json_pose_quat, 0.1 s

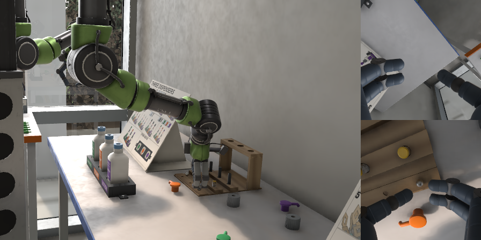R 404 -259 21, 0 -1 -100, -59 -80 1, 21, tips 0 -20 130, 12 19 131, -12 19 131. L 367 385 243, 0 0 -100, -34 94 0, 45, tips 0 32 130, 12 -31 131, -12 -31 131. Base. Camera -479 -1051 464, 69 69 -20, 71 -70 5
{"right": {"position": [0.404, -0.259, 0.021], "rotation": [0.004, 0.950, -0.313, 0.000], "gripper": 0.021, "thumb": [0.000, -0.020, 0.130], "index": [0.012, 0.019, 0.131], "middle": [-0.012, 0.019, 0.131]}, "left": {"position": [0.367, 0.385, 0.243], "rotation": [0.001, 0.173, -0.985, 0.001], "gripper": 0.045, "thumb": [0.000, 0.032, 0.130], "index": [0.012, -0.031, 0.131], "middle": [-0.012, -0.031, 0.131]}, "base": [0.000, 0.000, 0.000]}

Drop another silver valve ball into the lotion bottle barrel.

{"right": {"position": [0.404, -0.259, 0.019], "rotation": [0.004, 0.950, -0.312, 0.000]}, "left": {"thumb": [0.000, 0.032, 0.129], "index": [0.012, -0.031, 0.130], "middle": [-0.012, -0.031, 0.130]}}
